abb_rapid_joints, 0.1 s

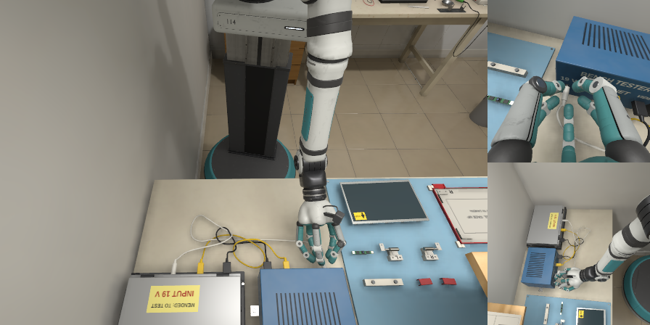R joints -29 74 92 12 -45 132, 687 304 867, 80 28 -53, -13 -79 -60, 33, tips 0 -24 147, 22 -8 146, 14 20 147, -15 20 146, -23 -8 146. Torso joints 860. Base. Camera 878 131 1525, -55 -11 -82, -20 98 0
MoveAbsJ [-28.7,74.2,92.1,11.6,-44.7,132.4], vmax, fine, tool0;
g_MoveTo 32.7;
Set_thumb [0.0,-24.1,146.9];
Set_index [22.3,-7.6,146.3];
Set_middle [14.2,19.6,146.7];
Set_ring [-14.6,19.9,146.2];
Set_little [-23.4,-7.8,146.4];
Set_torso [859.8];
Set_base [0.0,0.0,0.0];

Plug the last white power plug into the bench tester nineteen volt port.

MoveAbsJ [-31.7,77.3,90.3,20.7,-50.7,126.4], vmax, fine, tool0;
g_MoveTo 36.5;
Set_thumb [0.0,-24.3,147.0];
Set_index [23.1,-7.6,146.5];
Set_middle [14.4,20.0,147.0];
Set_ring [-17.2,22.1,146.3];
Set_little [-23.4,-7.5,146.5];
